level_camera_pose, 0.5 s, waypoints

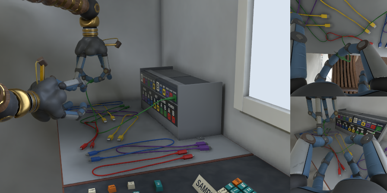R -233 224 961, 43 15 89, 60 69 -41, 55, tips 0 -37 179, 37 0 179, 0 37 179, -37 0 179. L -210 220 1193, 0 100 0, 92 0 -40, 5, tips 0 12 162, 124 0 174, 0 -13 162, -130 0 171. Base. Camera 1209, -1 23 97, 100 3 0
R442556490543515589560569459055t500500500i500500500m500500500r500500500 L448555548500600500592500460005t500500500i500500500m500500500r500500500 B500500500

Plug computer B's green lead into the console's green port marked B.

R430557502529517594564570468055 L455562551500600500596500471000t500492494i504500497m500511492
